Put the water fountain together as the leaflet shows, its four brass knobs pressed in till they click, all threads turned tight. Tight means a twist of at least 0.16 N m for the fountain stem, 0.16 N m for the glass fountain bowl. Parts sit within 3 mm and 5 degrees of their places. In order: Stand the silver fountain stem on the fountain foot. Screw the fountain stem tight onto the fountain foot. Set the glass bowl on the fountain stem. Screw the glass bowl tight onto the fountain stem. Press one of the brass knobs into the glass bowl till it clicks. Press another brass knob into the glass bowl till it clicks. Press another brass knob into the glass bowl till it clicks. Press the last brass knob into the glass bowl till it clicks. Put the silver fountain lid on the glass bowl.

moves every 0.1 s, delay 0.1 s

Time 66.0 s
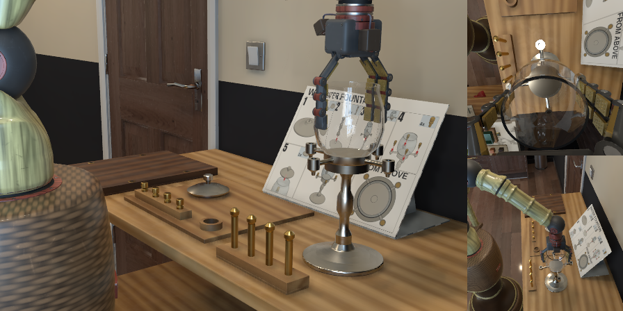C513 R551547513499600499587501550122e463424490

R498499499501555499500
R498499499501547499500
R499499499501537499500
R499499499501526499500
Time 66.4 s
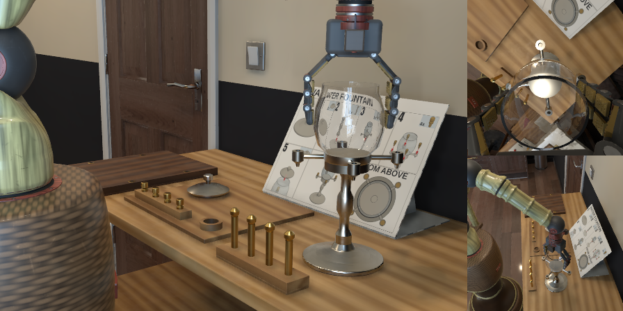C513 R551547513499600500598501480122e463424490

R499499499500518499500
R499499499500512499500
R499499499500509499500
R499499499500506499500
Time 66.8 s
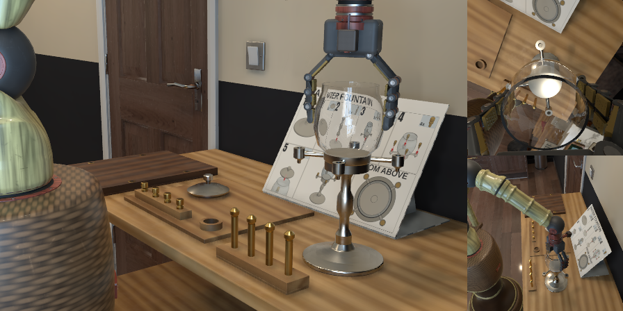C513 R551547513499600500591501458122e463424490

hold
hold
R499499499500503499510
hold
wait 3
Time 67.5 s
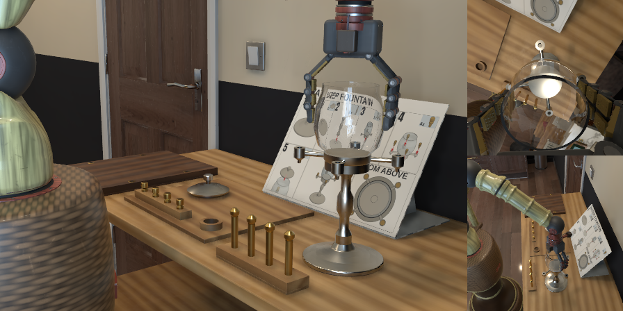C513 R551548513499600500590501456126e463424490

hold
R499496498
R499487498
R499475499
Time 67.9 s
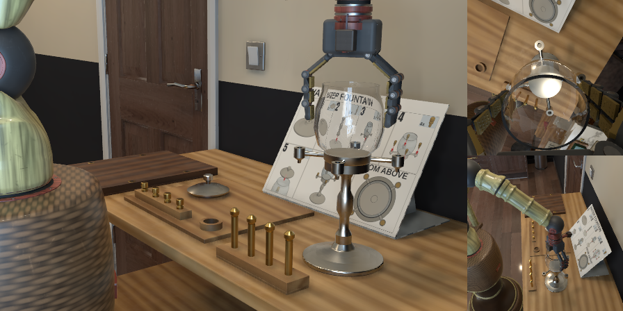C513 R551547513500600500589500455132e462424490

R499463499
R497456500500500500460
R490454504500500500460
R480458511500499500460
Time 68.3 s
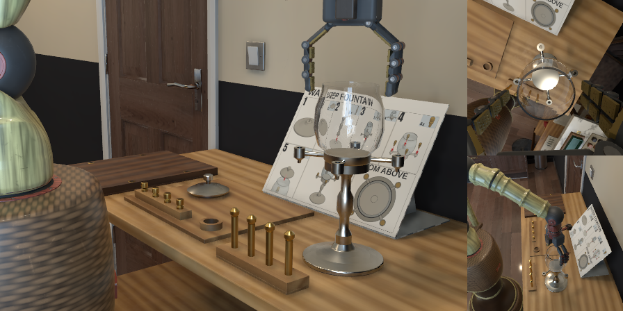C513 R550530514500600500589500455132e455419488

R468468519
R459480526500498501460
R454493529500498501460
R454502529500498501460
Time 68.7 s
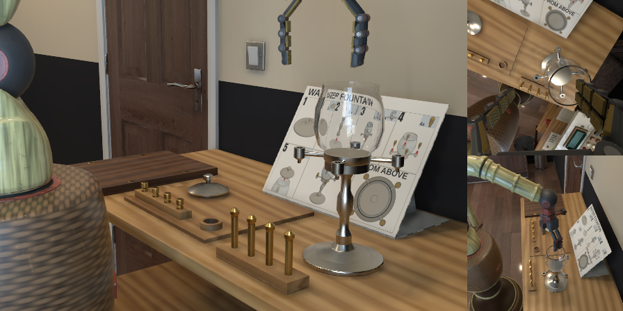C513 R535521524501600500590499457108e442414488

R456515527500498501460
R460525525501498501460
R464533524501498501460
R466537522501498501460
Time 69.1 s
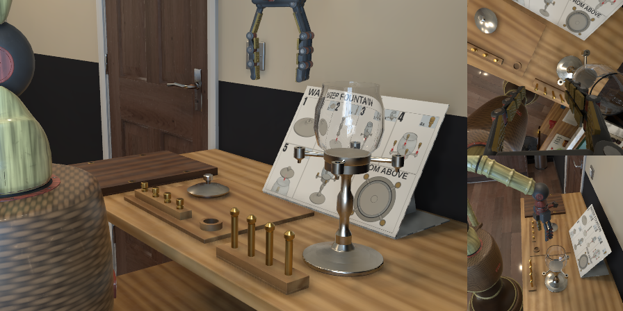C513 R520528534501600499591499459076e435413489

R466539522501498501461
R467538522
R467537522501498500500
R466537521
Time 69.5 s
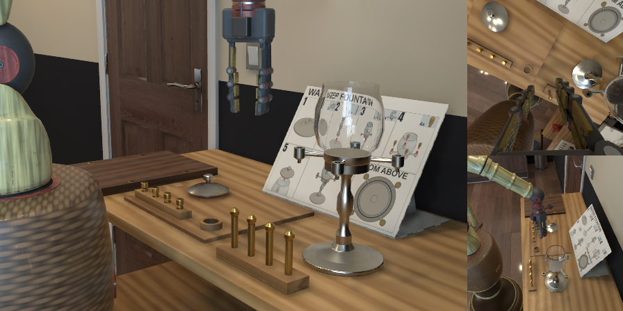C513 R506544544500600499592500461039e435415493

R466537521501498500500
R466537522
R466537523501498501500
R466537523501498501500
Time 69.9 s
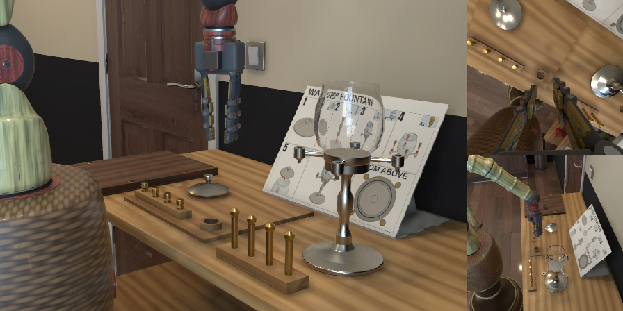C513 R490562554500600499593499464032e436419502

R466537522501498500500
R466537522501498500500
R466537521501498500500
R470536519
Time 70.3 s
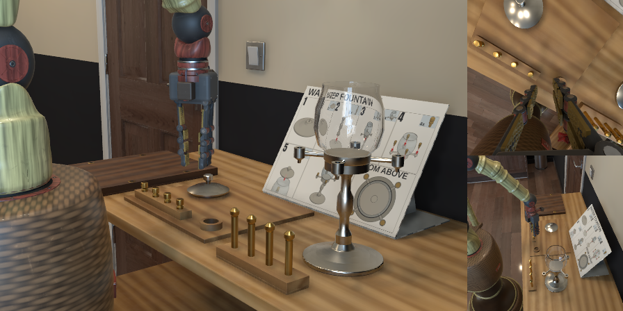C513 R477578564501600499594499467032e438425513

R480531512
R491524506
R497512501
R499503499
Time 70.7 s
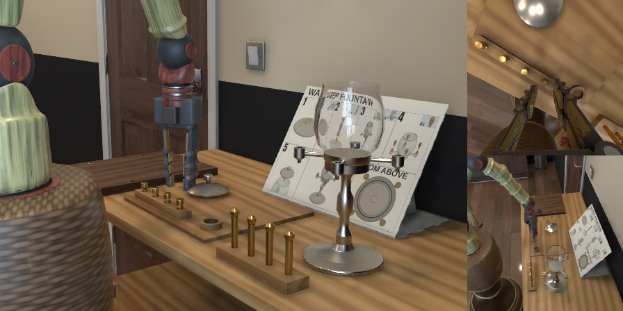C513 R471589568501600499594499467032e439430520

hold
hold
hold
hold
hold
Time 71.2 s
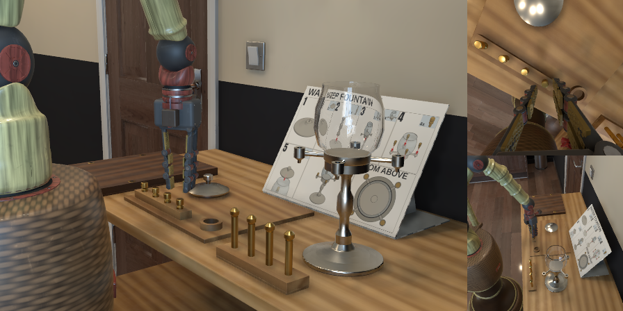C513 R471589568500600500594500467032e439430521

R500498499
hold
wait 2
R499509499
R498518499500499500468
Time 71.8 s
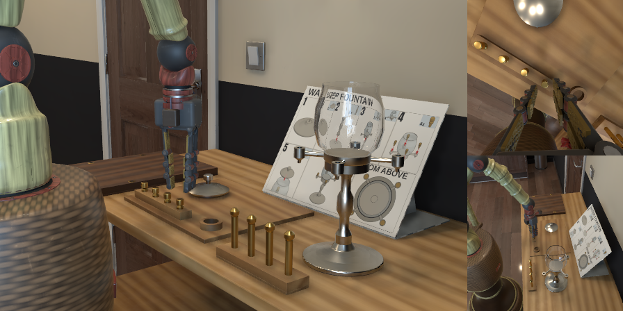C513 R471589568500600500594500467032e440431522

R498522499
R500517500
R500509499
hold
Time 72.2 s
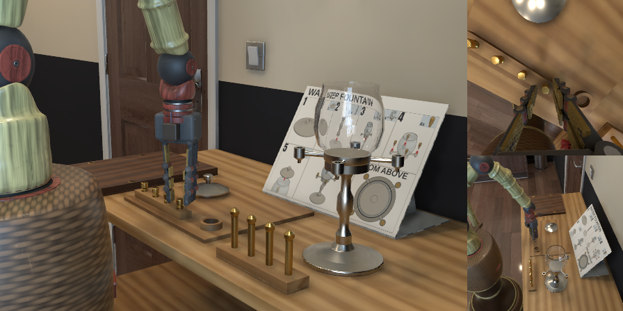C513 R471598568500600500595500468032e443436526

hold
hold
hold
hold
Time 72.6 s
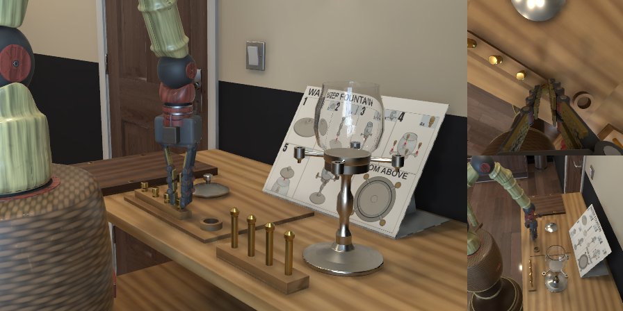C513 R471598568500600500595500468015e443436526

hold
hold
R500487498
R503474497
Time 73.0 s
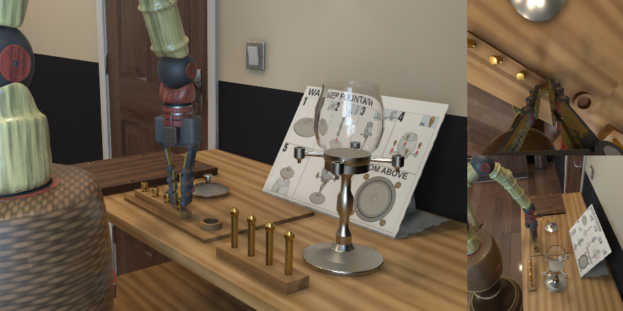C513 R471598568500600500595500468014e442435525

R517465492500499500500
R532463486500498500500
R542463484500497500500
R546465486499497500500
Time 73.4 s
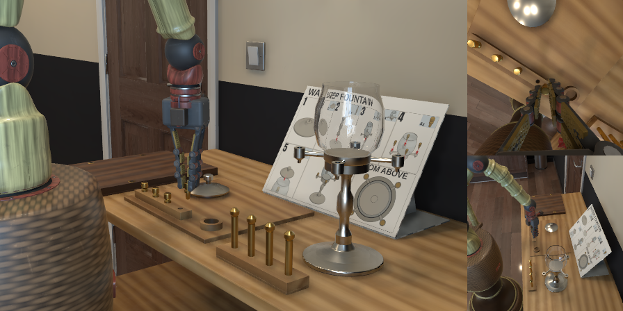C513 R478586565500600500595500469014e442429518

R547467491499497499500
R547467495499497499500
R547468496499497499500
R547469494500497500500
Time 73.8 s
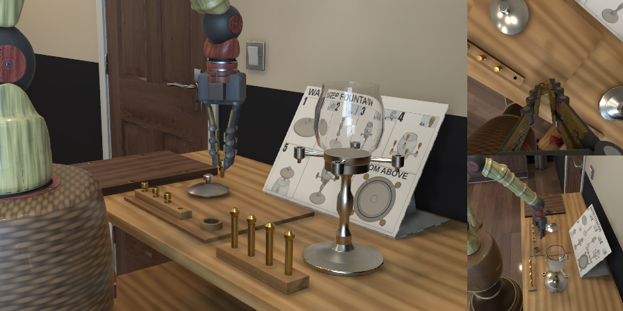C513 R500571561500600500596500474014e447425510

R547471488500497499500
R547472481500497499500
R546473477500497499500
R545473475500497499500
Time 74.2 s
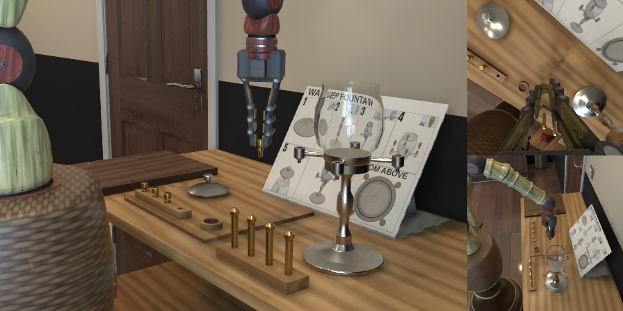C513 R519560556500600500597501478014e453425506

R544475474499497499500
R545475474499497499500
R545476473499497500500
R545476472500497500500
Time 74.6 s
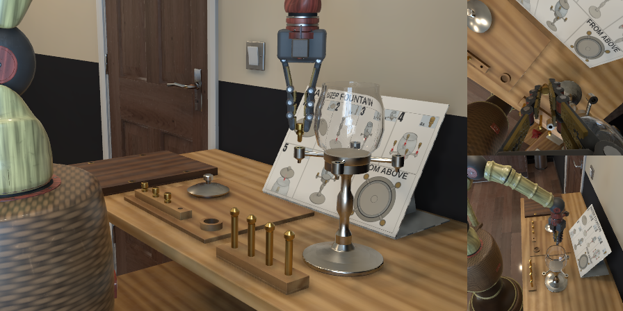C513 R536551547500600500598500481014e458425503

R544479472500497499500
R542483473
R529496481
R515507490
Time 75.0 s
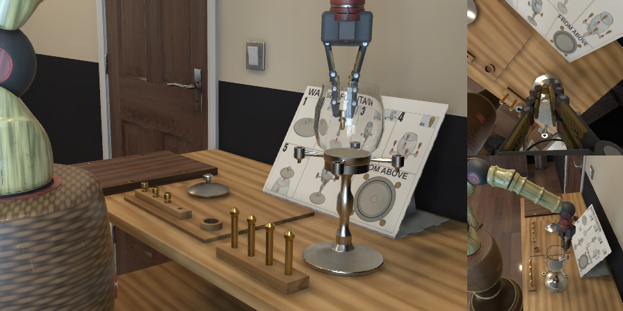C513 R555543536500600500599500485014e466428499

R503509497
R500502499
hold
hold
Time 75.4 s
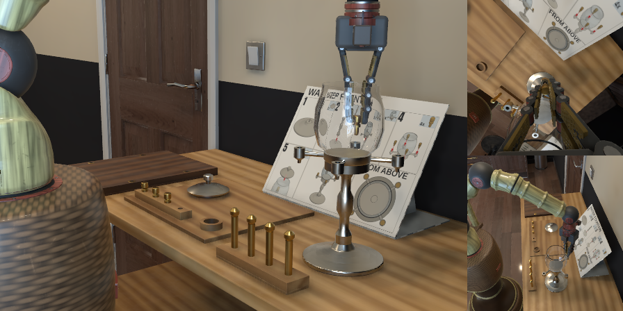C513 R559546534500600500599500485014e470430499

hold
hold
R499499499
R498501499
